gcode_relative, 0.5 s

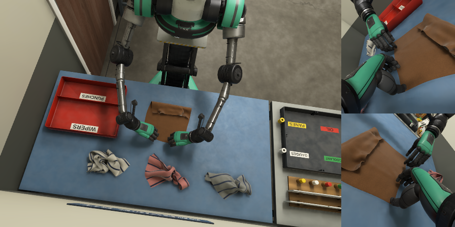R 559 -110 849, 0 3 -100, 10 99 3, 51, tips 15 14 124, 21 80 125, 4 80 126, -13 80 122, -27 83 109. L 576 60 851, 1 -3 -100, -4 100 -3, 53, tips 15 -13 125, 21 -81 126, 4 -81 125, -13 -81 122, -28 -83 110. Base. Camera 909 -25 2083, -36 2 -93, -13 99 7

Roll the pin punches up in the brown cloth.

T1 G91 G1 X0.6 Y-0.3 Z-7.9 A-0.4 B-0.2 C0.0 S50.8
T2 G91 G1 X0.5 Y-0.4 Z-7.9 A0.0 B0.0 C0.0 S52.3
